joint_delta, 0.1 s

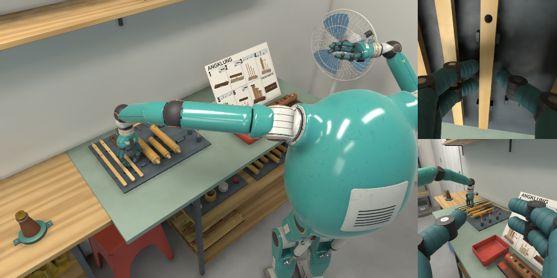R joints 36 48 6 120 -57 60 -125, 383 -117 397, 9 100 1, 100 -9 1, 46, tips 0 -32 145, 12 31 146, -12 31 146. L joints 54 91 -86 45 -61 68 -98, 287 765 30, -13 6 -99, 49 -86 -12, 18, tips 0 18 145, 12 -17 146, -12 -17 146. Torso joints 482. Base. Camera -679 564 961, 74 -11 -66, -16 -99 -2

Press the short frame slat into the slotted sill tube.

R500500499500500500500501t500500500i500500500m500500500 L497500500502501496501501t500500500i500500500m500499500
